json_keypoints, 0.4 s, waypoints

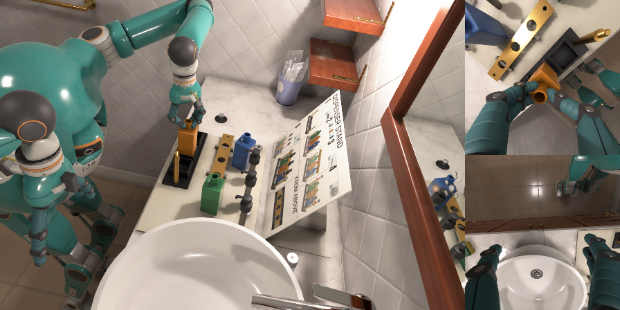R 283 -336 239, 0 0 -100, 0 100 0, 126, tips 0 -75 146, 12 74 147, -12 74 147. L 384 119 153, 6 7 -100, -75 -66 -9, 11, tips 0 13 143, 12 -14 145, -12 -15 146. Base. Camera 583 -647 773, -5 73 -68, 98 18 12
{"right": {"points": [282.5, -336.2, 359.2, 282.7, -409.4, 239.3, 282.6, -263.3, 239.1], "thumb": [0.0, -74.9, 145.6], "index": [11.5, 73.6, 146.7], "middle": [-11.5, 73.6, 146.7]}, "left": {"points": [377.1, 110.0, 272.6, 372.8, 108.4, 151.7, 395.9, 128.7, 154.5], "thumb": [0.0, 13.3, 143.3], "index": [11.5, -14.0, 145.3], "middle": [-11.5, -15.3, 145.7]}, "base": [0.0, 0.0, 0.000]}

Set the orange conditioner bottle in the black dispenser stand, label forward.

{"right": {"points": [282.6, -336.2, 358.6, 282.7, -409.4, 238.7, 282.6, -263.3, 238.5]}, "left": {"points": [377.4, 109.8, 264.6, 371.8, 107.4, 143.6, 396.9, 129.7, 146.7], "thumb": [0.0, 15.7, 143.4], "index": [11.5, -16.4, 145.5], "middle": [-11.5, -17.5, 145.9]}, "base": [0.0, 0.2, 0.000]}
